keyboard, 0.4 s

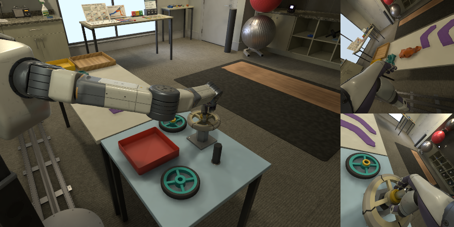R 173 610 929, 0 100 0, 13 0 99, 43, tips 15 17 125, 24 75 126, 6 74 126, -10 40 66, -22 39 60. L -868 368 1179, 0 100 0, -40 0 -92, 96, tips 15 12 123, 21 -106 124, 4 -106 125, -13 -107 122, -28 -104 102. Base. Camera 765, 0 54 84, 100 0 0

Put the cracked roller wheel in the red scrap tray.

R> f1 s1 x18 thumb 4 39 -16 index -2 -19 -6 middle 0 -18 -7 ring 0 0 -4 little 0 0 -3
